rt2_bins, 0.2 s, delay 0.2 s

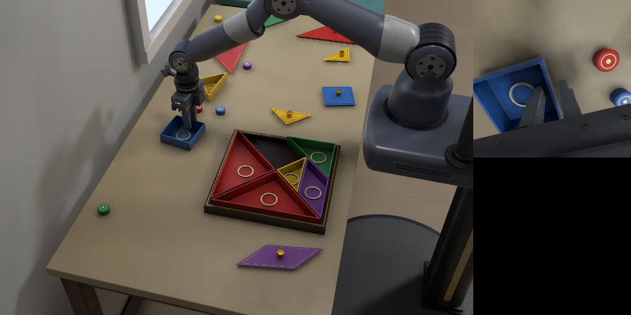R 674 37 27, 0 0 -100, -15 -99 0, 24. Base. Camera 164 1215 1075, 22 -70 -68, -96 -28 -2

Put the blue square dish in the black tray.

0 128 128 128 128 128 126 255 128 128 128
